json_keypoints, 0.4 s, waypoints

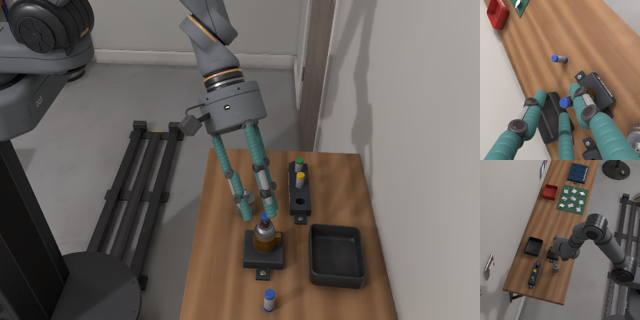R 578 -195 118, 33 -57 -75, -94 -11 -33, 40. Camera 569 -668 637, -4 75 -66, 100 6 0
{"arm": {"points": [538.4, -126.8, 208.5, 606.3, -191.9, 128.1, 549.8, -198.8, 108.5]}}

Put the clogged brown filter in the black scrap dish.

{"arm": {"points": [545.4, -131.8, 199.0, 613.2, -196.9, 118.6, 556.7, -203.8, 99.1]}}
